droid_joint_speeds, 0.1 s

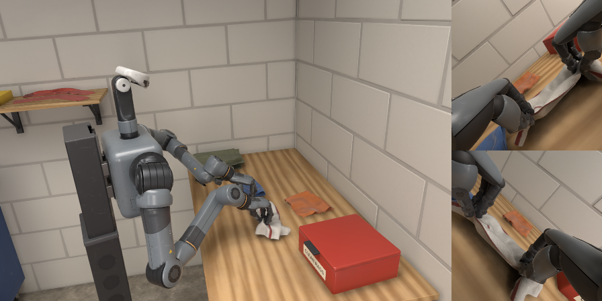R joints -10 17 -30 129 -17 -68 34, 486 -148 59, 24 0 -97, 97 0 24, 0, tips 17 36 124, 24 51 125, 6 51 126, -13 47 121. L joints 47 53 -79 123 5 -57 78, 517 7 69, 21 -10 -97, -89 40 -24, 0, tips 16 -34 124, 24 -49 124, 6 -48 125, -13 -48 121. Torso joints 638. Base. Camera -120 -1192 844, 38 85 -37, 90 -43 -6

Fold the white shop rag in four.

[-0.11, 0.14, -0.10, 0.00, -0.08, 0.12, 0.17, 1.00, 0.000, 0.000, 0.000, 0.000, 0.000, 0.000, 0.000, 0.000, 0.000, 0.000, 0.000, 0.000, -0.01, 0.04, -0.01, 0.12, 0.03, -0.08, -0.01, 1.00, 0.000, 0.000, 0.000, 0.000, 0.000, 0.000, 0.000, 0.000, 0.000, 0.000, 0.000, 0.000, 0.001, 0.000, 0.000, 0.00]
